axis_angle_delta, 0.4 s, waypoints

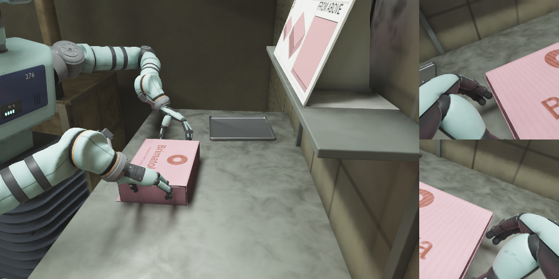R 552 -104 900, -9 46 -88, 99 14 -3, 68, tips 13 -1 105, 18 79 106, 4 80 105. L 499 172 899, 9 -46 -88, -97 -25 3, 68, tips 13 1 104, 18 -79 106, 4 -79 105. Base. Camera 857 -648 1327, -26 87 -43, 96 28 0

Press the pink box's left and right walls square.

right position: -0.5 -3.4 5.0; rotation: -0.15 0.05 0.99 0.1; gripper: 8.1; thumb: 0.1 -1.0 -0.2; index: 0.0 1.0 -0.2; middle: 0.0 0.9 0.0
left position: -1.7 2.9 5.0; gripper: 8.1; thumb: 0.0 1.0 -0.1; index: 0.0 -0.9 -0.1; middle: 0.0 -1.0 0.0
base: 0.0 0.0 0.0
